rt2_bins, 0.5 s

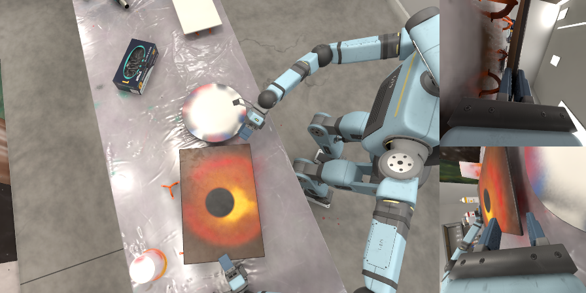R 572 315 93, 19 85 -50, 28 -53 -80, 49. L 430 793 60, 85 -53 -1, 0 -1 100, 9. Camera 488 709 1122, 14 -28 -95, -90 -44 0

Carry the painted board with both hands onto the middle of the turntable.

0 128 128 128 128 128 128 122 128 124 128 129 127 119 255
